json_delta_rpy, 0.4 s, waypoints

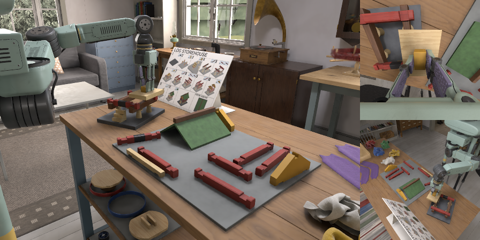R 708 232 956, 0 -1 -100, 36 -93 1, 25. Base. Camera 112 -749 1253, 58 73 -37, 78 -62 0

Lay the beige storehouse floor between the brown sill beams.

{"arm": {"position": {"x": -16.6, "y": 88.4, "z": -9.6}, "rotation": {"roll": 0.6, "pitch": -0.2, "yaw": 4.3}, "grip": 0.12}}
